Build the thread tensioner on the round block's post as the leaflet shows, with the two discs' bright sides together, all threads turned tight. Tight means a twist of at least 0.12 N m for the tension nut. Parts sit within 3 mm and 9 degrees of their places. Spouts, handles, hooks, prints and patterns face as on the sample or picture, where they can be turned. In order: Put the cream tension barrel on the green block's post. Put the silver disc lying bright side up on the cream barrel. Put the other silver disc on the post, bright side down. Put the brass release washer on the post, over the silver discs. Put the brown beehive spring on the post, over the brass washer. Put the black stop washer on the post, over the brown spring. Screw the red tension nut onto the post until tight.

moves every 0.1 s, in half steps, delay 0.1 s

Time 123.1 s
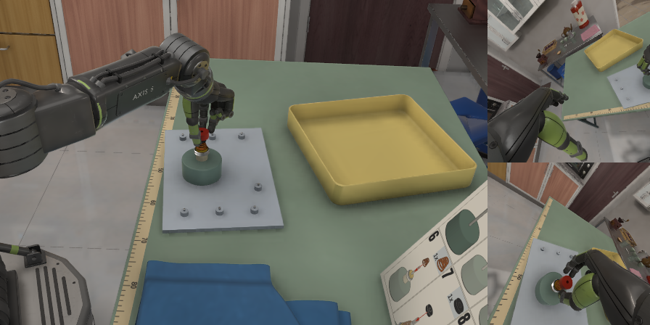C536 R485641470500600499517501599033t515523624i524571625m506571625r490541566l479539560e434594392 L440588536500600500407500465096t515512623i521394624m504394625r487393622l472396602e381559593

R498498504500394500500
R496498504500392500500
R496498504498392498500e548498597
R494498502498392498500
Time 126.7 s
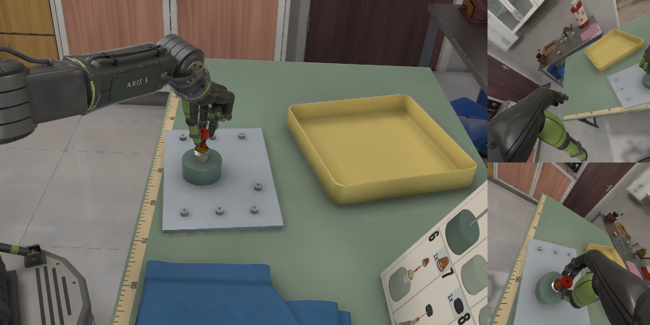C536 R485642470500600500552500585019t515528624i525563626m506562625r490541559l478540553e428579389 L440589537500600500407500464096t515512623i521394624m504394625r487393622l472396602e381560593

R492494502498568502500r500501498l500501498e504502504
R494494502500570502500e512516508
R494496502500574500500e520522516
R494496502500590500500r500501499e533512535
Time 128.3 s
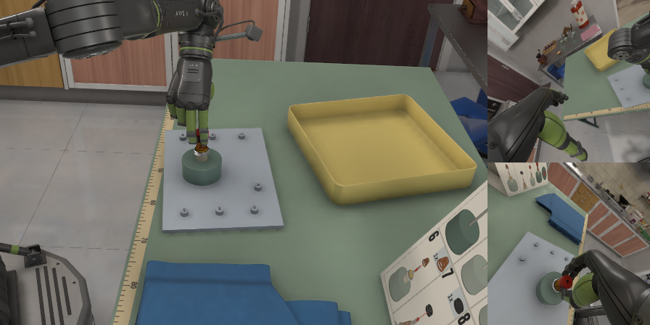C536 R484642470500600500469500405019t515528624i524562626m506561625r490543556l478542551e448575439 L440589537500600500407500465096t515512623i521394624m504394625r487393622l472396602e381559593

R496496500500554500500e481450566
R498494500500530498500m500497500e485468544
hold
hold
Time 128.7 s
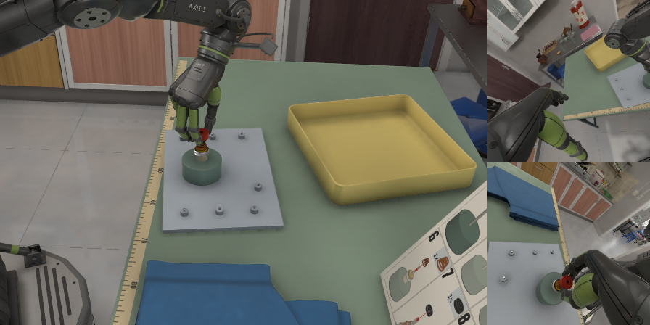C536 R484642470500600500438500421019t514527624i524562625m506562625r490543556l478542551e445568447 L440589537500600500407500465096t515512623i521394624m504394625r487393622l472396602e381559593

Rt502508498i499493498m500498499
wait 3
R496494500
hold
hold
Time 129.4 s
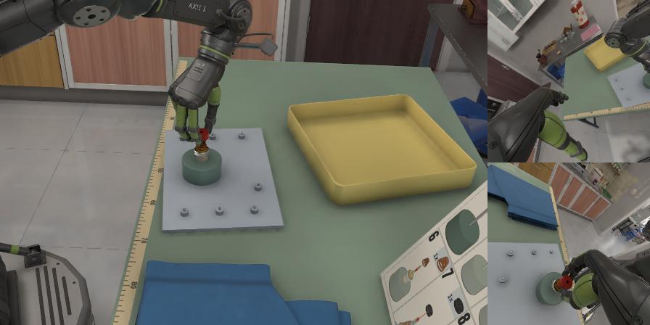C536 R484642470500600500439500421020t515527624i524562626m506562625r490543556l478542551e445568447 L440589537500600500407500465096t515512623i521394624m504394625r487393622l472396602e381559593

hold
Rt501504499i499497499m500499500
R498494500500496500500t500501500i500501500m500500501
R498496500500476500500t500498500i500502500m500502500e500500492
R498496500500452500500t500496500i500504500m500504500
R496498498500426500500t500494500i500508500m500509499r500499502l500499501e495486470
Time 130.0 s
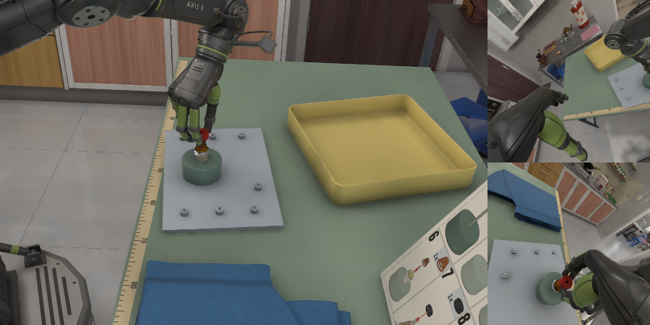C536 R484641470500600500454500411024t515524624i524564626m506564626r490543556l478542551e444567446 L440589537500600500407500465096t515512623i521394624m504394625r487393622l472396602e381559593

R496498498500404500500m500507500r500497503l501498505e495486454
R498498500500394500500t501500500i500504500r500498506l500499503e495494438
R498498500500392500500t500502500r500499504l501498505e497506426
R498498500500392500500r500500503l501499504e498522412
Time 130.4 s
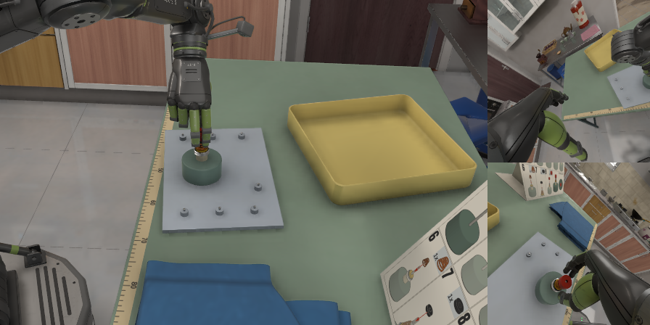C536 R484641470499600500527500404034t515522624i524571626m506570625r490540561l478540555e443565432 L440589537500600500407500465096t515512623i521394624m504394625r487393622l472396602e381560593

R498498500500392500500t500501500r500500502e494532404
R498498500500394498500r500500502e484532402
R498496500500392498500r500500502l500500502
R498496502500392498500r500500502e468538399
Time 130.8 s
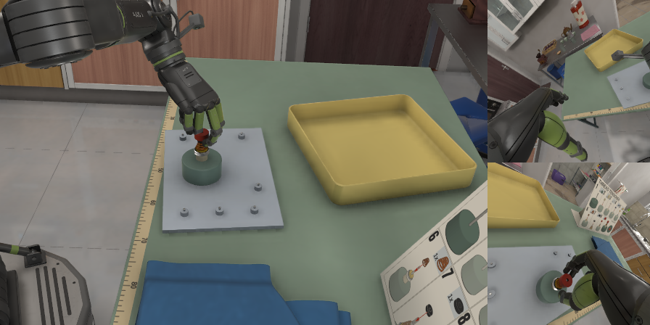C536 R484641470500600500592500461033t515523624i524571626m506570625r490540564l479539559e440571411 L440589537500600500407500465096t515512623i521394624m504394625r487393622l472396602e381560593

R498496502500394498500r500500502
R500498500500396500500r500500502
R500498500500398500500
R502498500500408498500
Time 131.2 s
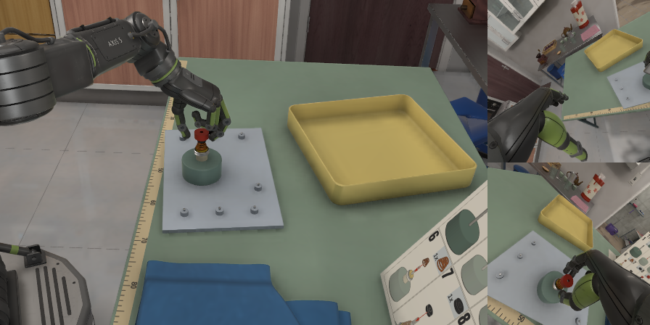C536 R484641470499600500593501536033t515523624i524571626m506570625r490540566l479539560e432580393 L440589536500600500407500465096t515512623i521394624m504394625r487393622l472396602e381560593

R502498500500418498500
R502498500500424498500
R502498500500426498500
R500498502500428500500e506530498
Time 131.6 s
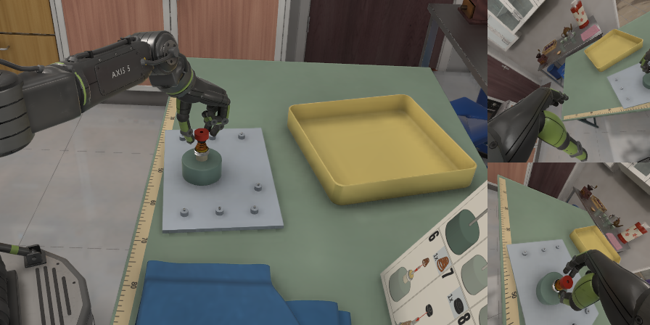C536 R485641470500600500564500577033t515523624i524571626m506570625r490540566l479539560e429585388 L440589537500600500407500465096t515512623i521394624m504394625r487393622l472396602e381560593

R500498502500426500500e516542508
R500500500498416500500e526548522
R500502502498408498500
R498500504498402500500
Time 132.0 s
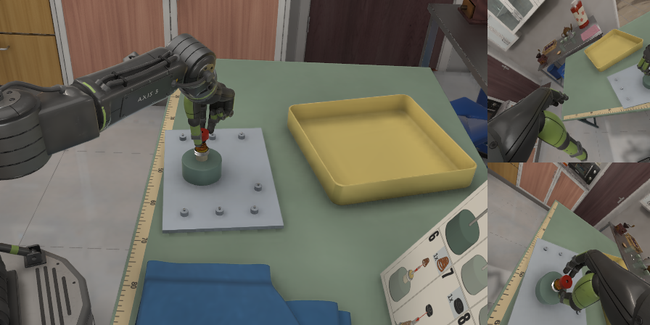C536 R485642470500600500508501600033t515523624i524571626m506570625r490540566l479539560e434594392 L440589537500600500407500465096t515512623i521394624m504394625r487393622l472396602e381560593

R496498504498396500500
R494498504500392500500
R496500502500392500500
R496498500498390498500e544492603
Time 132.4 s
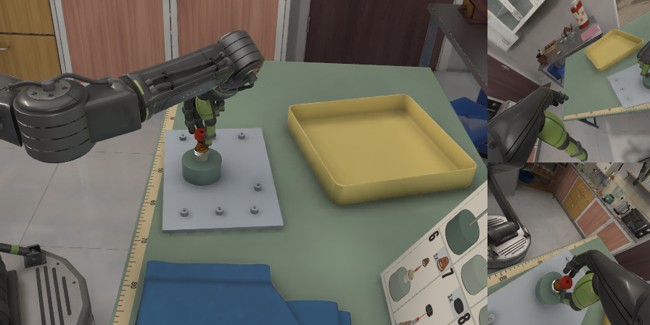C536 R485641470499600501435499576033t515523624i524571626m506570625r490540566l479539560e445596410 L440589537500600500407500464096t515512623i521394624m504394625r487393622l472396602e381560593

R496498500496392498500
R496496500496404498500
R494498500496414498500e513478572
R496498498498418498500e507446568
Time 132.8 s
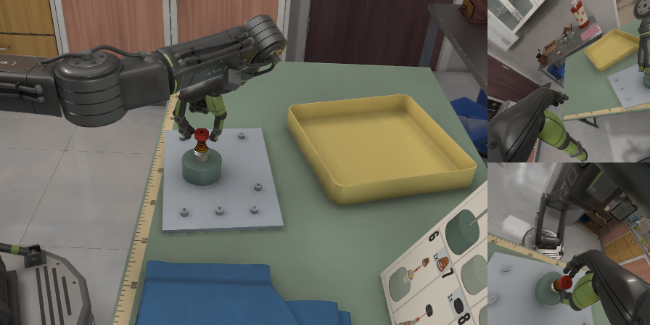C536 R484642471500600501401500514033t515523624i524571626m506570625r490540566l479539560e450594428 L440589537500600500407500464096t515512623i521394624m504394625r487393622l472396602e381560593

R498494498498414498500e499430568
R498494498498410498500e497442560
R498496498498420500500e493460540
R498498498498436500500
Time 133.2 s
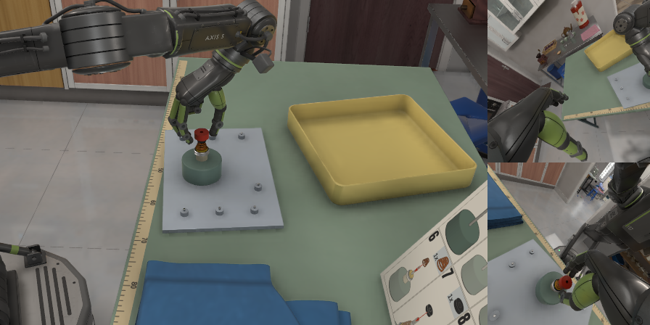C536 R484641470500600500411500454033t515523624i524571626m506570625r490540566l479539560e449581439 L440589537500600500407500464096t515512623i521394624m504394625r487393622l472396602e381559593

R498498498500462500500
R498498500500486500500
hold
hold
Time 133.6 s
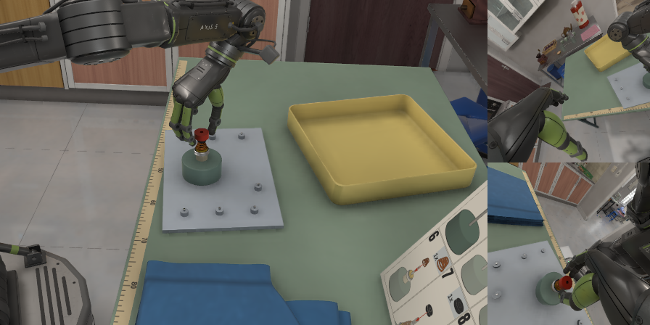C536 R484641470500600500420500440033t515523624i524571626m506570625r490540566l479539560e449580440 L440589537500600500407500465096t515512623i521394624m504394625r487393622l472396602e381559593

hold
hold
hold
R498500500
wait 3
R498496500t500505500i499494500m500495500
R498494500500504500500
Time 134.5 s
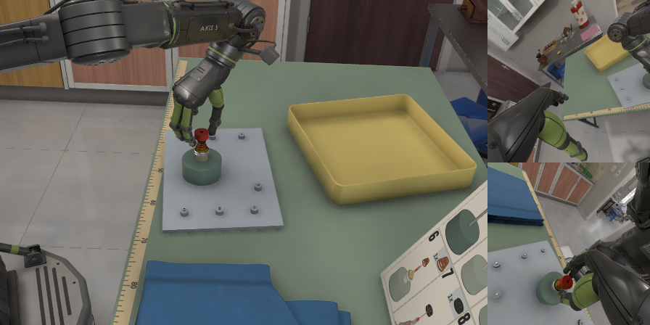C536 R484642470500600500420500440033t515523624i524571626m506570625r490540566l479539560e449580440 L440589537500600500407500465096t515512623i521394624m504394625r487393622l472396602e381559593

R500494502500516500500i500494500m500495500
R498498502500532500500t500499500i500494500m500494500
R498498500500564500500i500496500m500495500e502512490
R498500500502596498500i500499499m500494500
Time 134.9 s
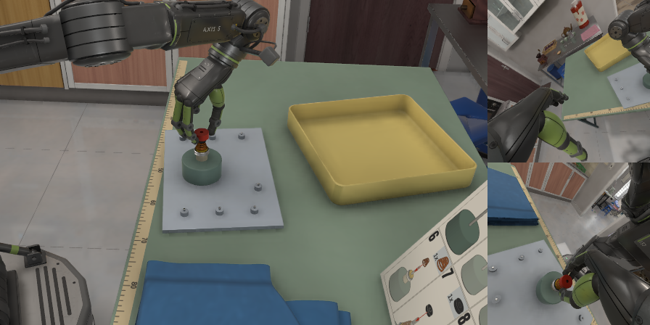C536 R484641471500600500411500455023t515526624i524564626m506563626r490540566l479539560e450582439 L440589537500600500407500465096t515512623i521394624m504394625r487393622l472396602e381559593

R500500502502610498500t500502500i499497499m500499499e497510448
R502500500502612500500t501505499i499495498m500498498r500500498l500500498
R502498500502612500500i499495499r500500497e486518406
R502498500502614498500l501500497
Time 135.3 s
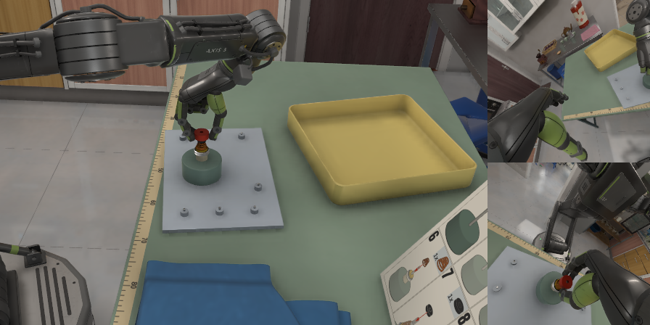C536 R484641471500600499405500533021t515527624i524563626m506563625r490540565l479539559e448585424 L440589537500600500407500465096t515512623i521394624m504394625r487393622l472396602e381559593

R502498500502612498500r500500497e464516387
R502496498504612498500t500503500l500501498
R502496498504612498500r500501498
R500496498502610498500l500501499e444486415
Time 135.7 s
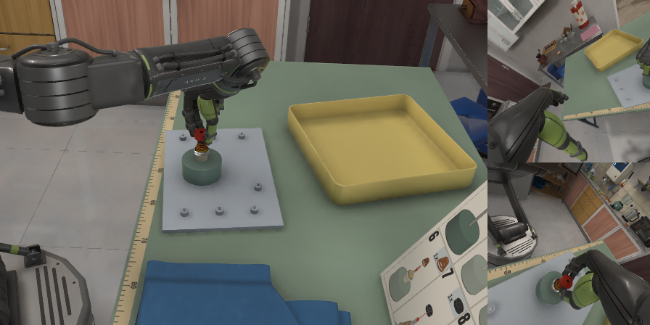C536 R485641470499600499460500592021t515527624i524564626m506563625r490540562l479540556e439586401 L440589537500600500407500465096t515512623i521394624m504394625r487393622l472396602e381559593

R500496498502600498500
R498496498502588498500
R498494498502580498500e467470471
R496494500502574498500
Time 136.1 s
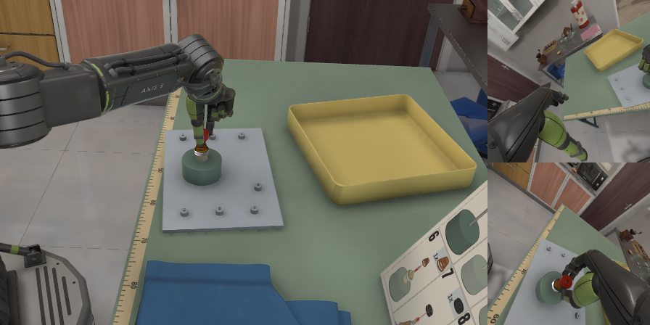C536 R485642470499600499531501595021t515527624i524564626m506563625r490541561l479541555e431581391 L440589537500600500407500464096t515512623i521394624m504394625r487393622l472396602e381560593

R496494500502568498500e484474492
R494496500502566500500e492494494
R492496502500570500500e504512500
R494496502500574500500e512518506
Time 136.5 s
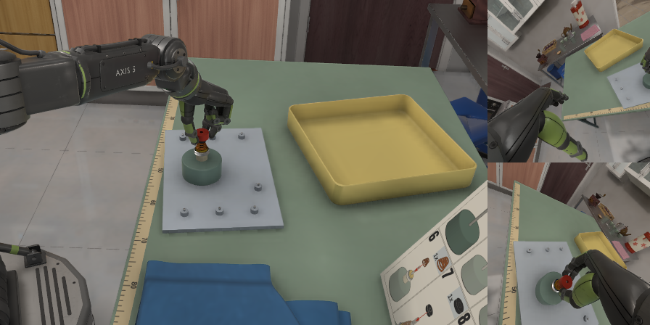C536 R485642470499600500574500567021t515527624i524564626m506563625r490541561l479541555e429579389 L440589537500600500407500465096t515512623i521394624m504394625r487393622l472396602e381560593

R494496502500574500500m500497500e520520514
R494496502500566500500
R496496500500556500500
R494496500500534500500m500496499
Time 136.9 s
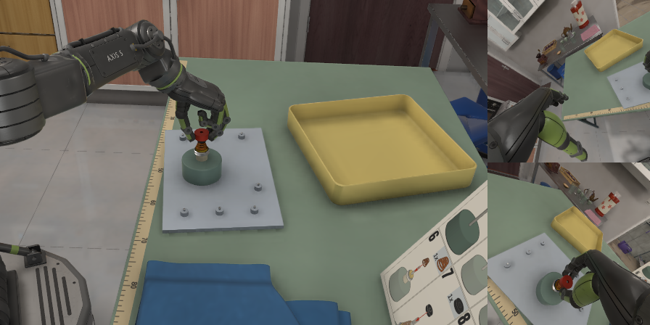C536 R485642470501600501597499522021t515527624i524563626m506563626r490541561l479541555e433581394 L440589537500600500407500465096t515512623i521394624m504394625r487393622l472396602e381559593

hold
hold
R496496502498500502500m500497499
hold
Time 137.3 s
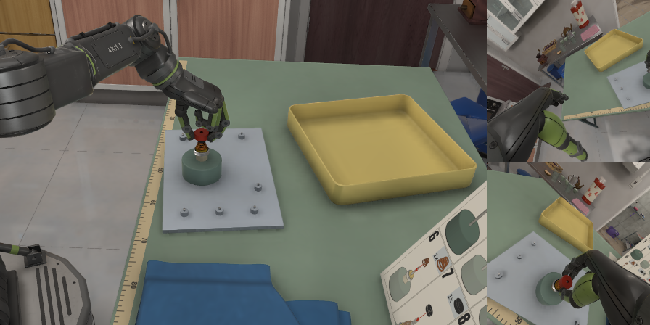C536 R485641469501600501599499512021t515527624i524564626m506563626r490541561l479541555e434581395 L440589537500600500407500465096t515512623i521394624m504394625r487393622l472396602e381559593

Rm500497498
Rt500502499i499496499m500497499
Rt500501500i500499500m500499500
R494496500500500500500t500499500i500501500m500501500
R494496500500502500500t500497500i500503500m500503500
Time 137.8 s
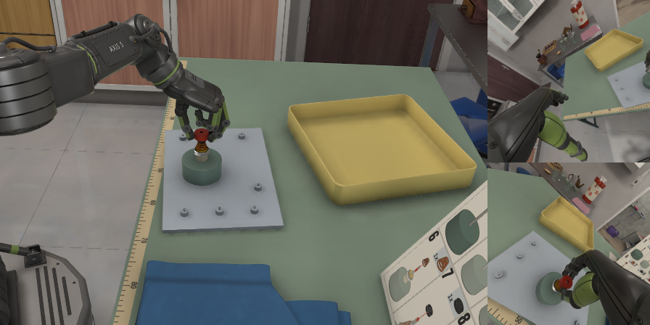C536 R485641469500600500599500512023t515527624i524565626m506565626r490541561l479541555e434581395 L440589537500600500407500465096t515512623i521394624m504394625r487393622l472396602e381559593

R496498502500506500500t500494500i500505500m500505500
R498498502500506500500t500496500i499507499m500508499r500500502l500500502
R498498500500506500500
Ri500502499m500503499
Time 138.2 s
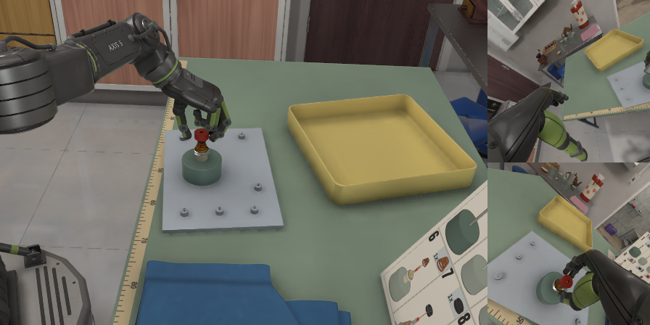C536 R485641469500600500600500508034t515523624i524572625m506572625r490541563l479540557e434580396 L440589537500600500407500464096t515512623i521394624m504394625r487393622l472396602e381560593

Rm500499500r500500502l500500501
Rl500499501
Rr500500502
Rt500505500i500496500m500495500r500499502l500499502
R500498502m500495500
Rt500505500i500496500m500495500
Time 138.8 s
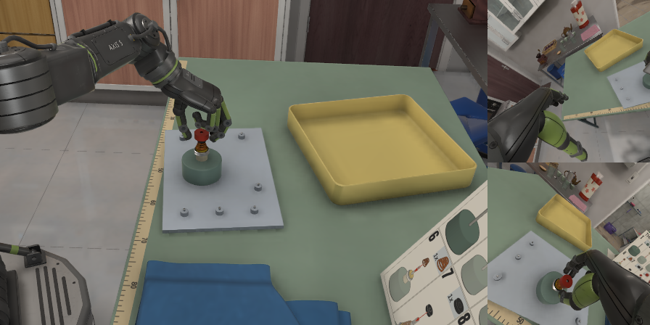C536 R485641469500600500600500507027t515526624i524569625m506568625r491540566l478539559e434580396 L440589537500600500407500465096t515512623i521394624m504394625r487393622l472396602e381560593

R500496502t500505500i500496500m500495500
Ri500496500m500495500
Rt500499500i500496500m500495500
Ri500496500m500500499
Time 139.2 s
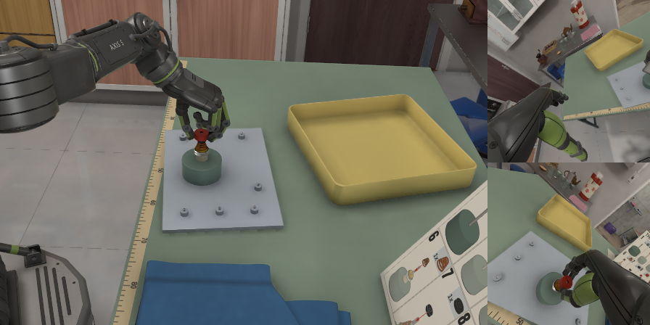C536 R485641470500600500600500507022t515526625i524564625m506563626r491540566l478539560e434580396 L440589537500600500407500465096t515512623i521394624m504394625r487393622l472396602e381560593

Rt500503499i499500500m500498499
Rt501515497i499497499m500494498r500500499l501500499
R496502500t502524493i498492497m499489496r500500497l501500497
R496506500500502500500
R498506500500510500500t503522492i499491497m499489495r500500497
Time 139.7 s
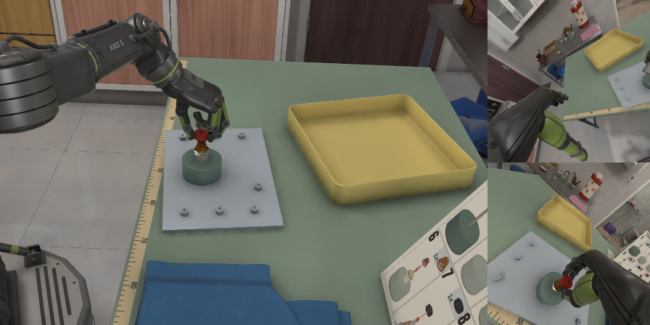C536 R485642470501600500600499507019t515529624i523563625m506563625r491540564l479539557e434581396 L440589537500600500407500465096t515512623i521394624m504394625r487393622l472396602e381560593

R498506500500518502500t503524492i499489497m500488495r500500497l500500498
R498506500498528502500t503527490i498488496m500487494l500500498
R498506500498538502500t503528489i498488496m500486494r500500497l501501498
R498506500500542500500r499500497l501501498
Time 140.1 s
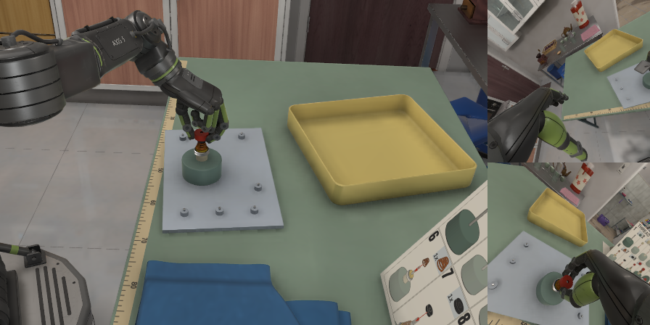C536 R485642470500600500599500488018t515529624i523563625m506562625r491540561l479540555e437579400 L440589537500600500407500465096t515512623i521394624m504394625r487393622l472396602e381560593

R496506500500542500500l500501498
R498506500500542502500r500501497l500500498
R498506500500540502500
R498506500500534502500r500501498l500501498
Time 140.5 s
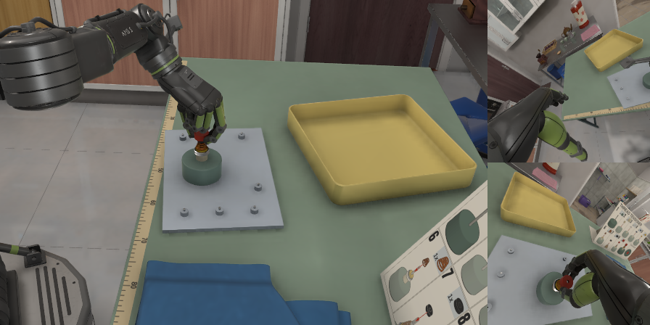C536 R485642470500600501591500459018t515530624i524563625m506562625r491540558l479540553e441578407 L440589537500600500407500465096t515512623i521394624m504394625r487393622l472396602e381560593

R496506500498526500500
Re506496518
Rt502528490r499502499
R498506500500502502500
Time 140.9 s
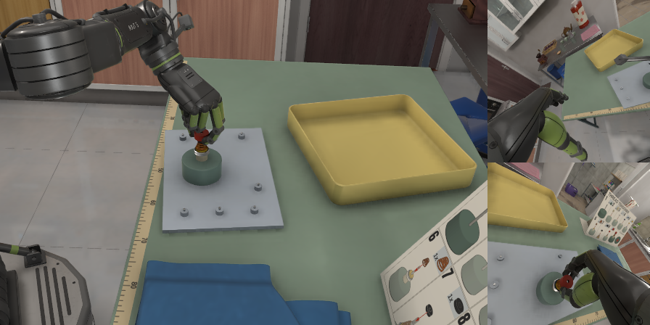C536 R485642470501600500586499449018t515530624i524563625m506562625r490541556l478541551e442578411 L440589537500600500407500465096t515512623i521394624m504394625r487393622l472396602e381560593

hold
hold
R498500500t502521493i499491497m500490496
R498496500t501507498i499497499m500496499
R498496500500502500500t500499500i500501500m500501500
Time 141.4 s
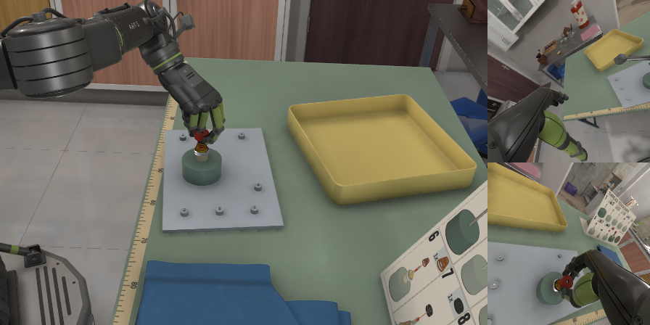C536 R485642470500600500585500448018t515529624i524563625m506562625r490542556l478541551e442577411 L440589537500600500407500465096t515512623i521394624m504394625r487393622l472396602e381560593

R498496500500506500500t500497500i500503500m500503500
R496496500500506500500t500496500i500505500m500505500
R496496500500506500500t500494500i500508500m500508500r500500503l500499502
Ri500506501m500506500r500499504l501498505
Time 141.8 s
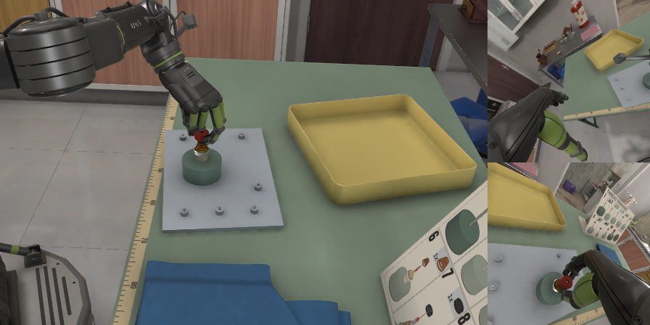C536 R485641469500600500584500445026t515525624i524567625m506566625r490542556l478541551e442577412 L440589537500600500407500465096t515512623i521394624m504394625r487393622l472396602e381560593

Rt500498500i500502501r500498507l500499504
Rr500499504
Ri500499500r500500504l500500502
Rt501506500i500493500m501495500r500500504l501499504
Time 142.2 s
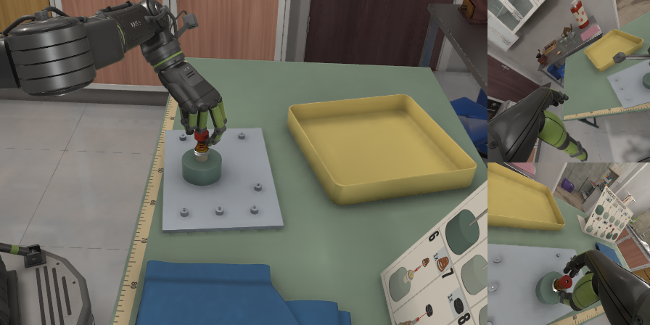C536 R485641469500600500583500444034t514522624i524571626m506571625r490541562l478540556e442577412 L440589537500600500407500465096t515512623i521394624m504394625r487393622l472396602e381560593

R500498500
Ri500493500m500495500r500499502
R498498500500502500500t500504500i500493500m500495500
R498498500t500499500i500495500m500495500
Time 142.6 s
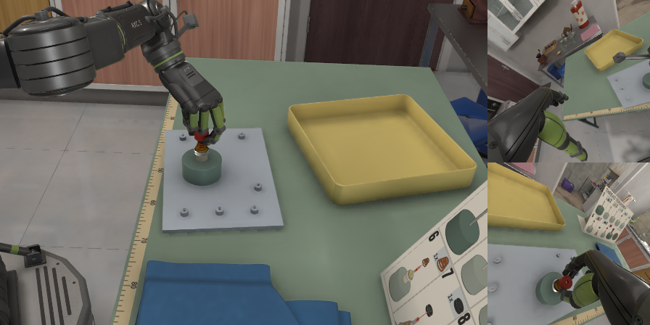C536 R485641469500600500583500444024t515527625i524564626m506566625r490540566l479539559e442577412 L440589537500600500407500465096t515512623i521394624m504394625r487393622l472396602e381560593

Ri500498499m500495500
Ri499499499m500494500
Rt501509498i499493498m500498499
Rt502519495i498488497m499494497r500500497l500501498
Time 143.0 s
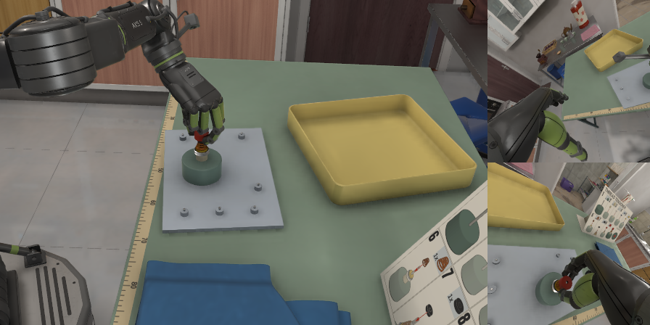C536 R485641469500600500583500444021t515526624i524563626m507562626r490540566l479539559e442577412 L440589537500600500407500465096t515512623i521394624m504394625r487393622l472396602e381560593

R496504502t503528491i497484495m499490494l501500497
R496508502t502522494i498487496m499491496r500500497
R496506500500508500500t502522493i498486495r500500497l501501498
R496506500500518500500t503524492i497485495m500490496r500500497l501500498
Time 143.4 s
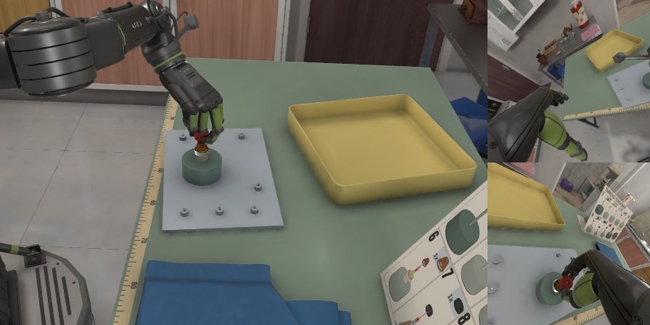C536 R485642469500600500581500442018t515528624i525561626m506562625r490540563l479539556e443578412 L440589537500600500407500465096t515512623i521394624m504394625r487393622l472396602e381560593

R498506500500528500500t503527490i496484494m500489495l500500498
R498506500500538502500t504528490i496483494m500488495r500500497l500500498e511496532
R496506500500542502500l500500498
R496506500500542500500r500501497l500501498
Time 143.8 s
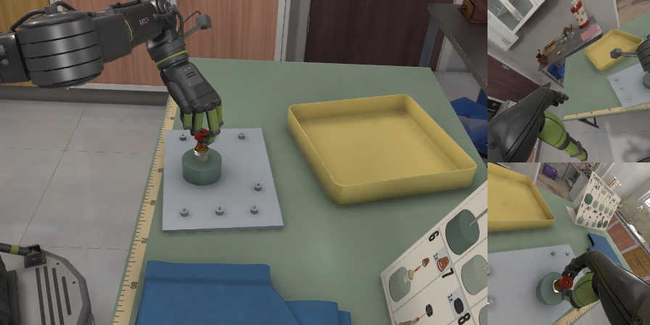C536 R485642469500600500565500424018t514528624i524561626m506562625r490540559l479540554e445577418 L440589537500600500407500465096t515512623i521394624m504394625r487393622l472396602e381560593

R496508500500542500500
R498508500500540502500
R498508500498534502500r500501499l500501499
R496508500498524500500
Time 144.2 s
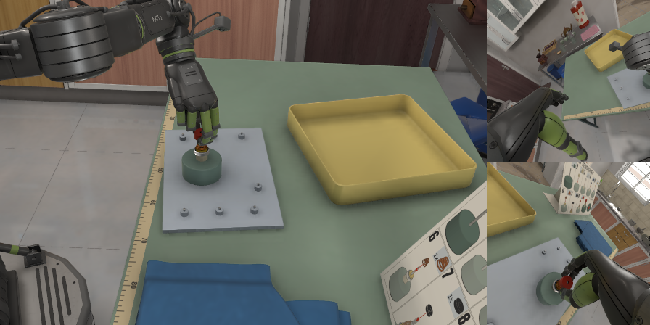C536 R485642469500600500541500409018t514528624i524561626m506561625r490541557l478541552e447578424 L440589537500600500407500465096t515512623i521394624m504394625r487393622l472396602e381560593

R496508500500514500500
Rr500501499l500501499
hold
hold
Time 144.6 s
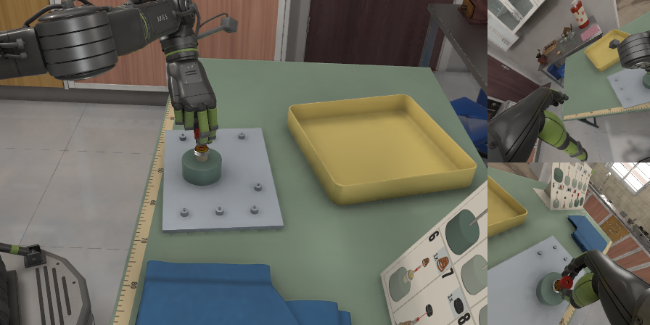C536 R485642470501600500535500406018t514528624i524561626m506562625r490542556l478542551e447579425 L440589537500600500407500465096t515512623i521394624m504394625r487393622l472396602e381560593

R498502500t503515496i498491497m500494497
R498496500t500499500i500499500m500499500r500499501l500499501
R498496500500504500500t500498500i500502500m500502500e498490506
R498498500500506500500t500496500i500504500m500504500e498486510
R498498502500506500500t500493500i500511499m500508500r500500502l500500501e498486510
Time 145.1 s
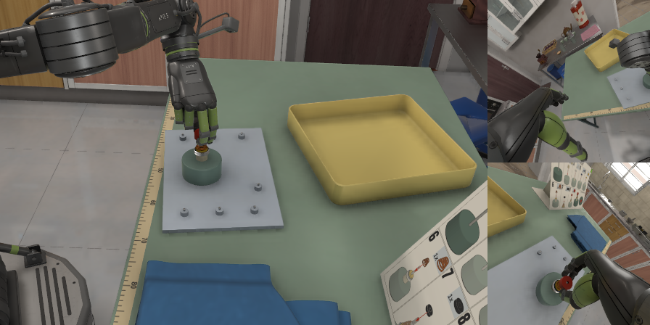C536 R485641469500600500533500406023t514525624i525563626m506564625r490541557l478541552e447577426 L440589537500600500407500464096t515512623i521394624m504394625r487393622l472396602e381560593

R498496500500506500500t501494500i500511499m500508500r500499504l501499504e498488510
R498496500t501498500i499506499m500505500
Rt501501500i499501500r500499506l501498505
Ri499498500
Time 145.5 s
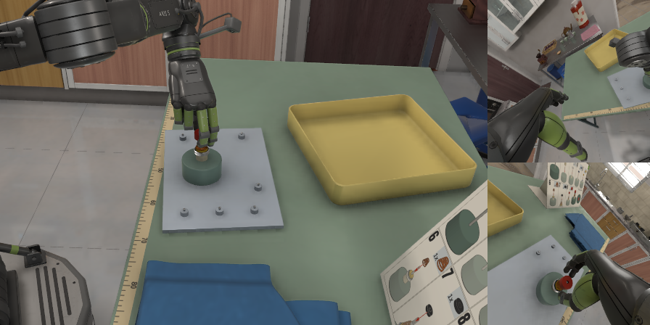C536 R485641470500600500531500405036t515521624i524572625m506571625r490540562l478540556e446575427 L440589537500600500407500464096t515512623i521394624m504394625r487393622l472396602e381560593

Rt500502500r500501503l501499503
Rt500506500i500495500m500495500r500501502l500500502
R496498500t500505500
R496498498500502500500t500505500i500495500l500500501
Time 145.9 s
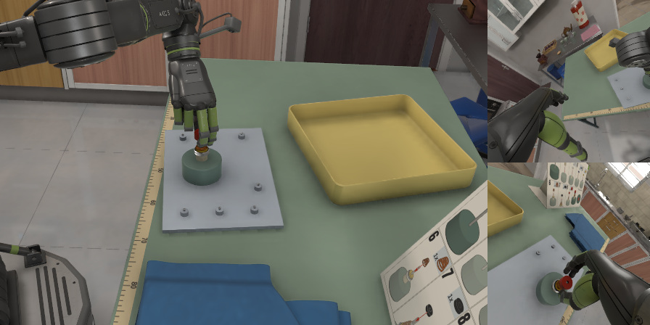C536 R484641470500600500531500405026t515526624i524568625m506567625r490541566l479539559e446575427 L440589537500600500407500465096t515512623i521394624m504394625r487393622l472396602e381560593

Rt500504500i500495500m500495500
Rt500499500i500495500m500495500
Rt500499500i500495500m500495500
Ri500499500m500498500
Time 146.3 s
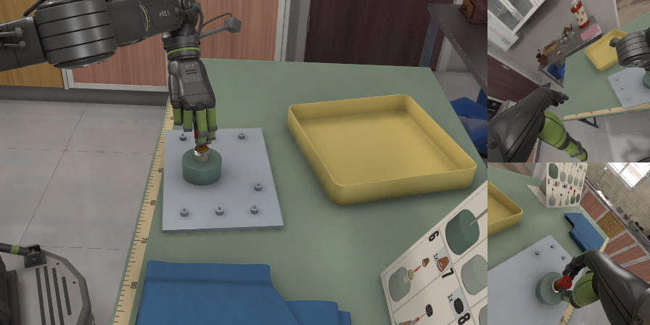C536 R484641469500600500530500405023t515525625i524564626m507563625r490541566l479539560e446575427 L440589537500600500407500465096t515512623i521394624m504394625r487393622l472396602e381560593

Rt501513497i499496498m500497498r500500499l500500499
R496500502t502525493i498491497m499493496r500500497l500500497
R496504502t503532488i498487495m499489494l501500497
R498506500t503529489r499500497
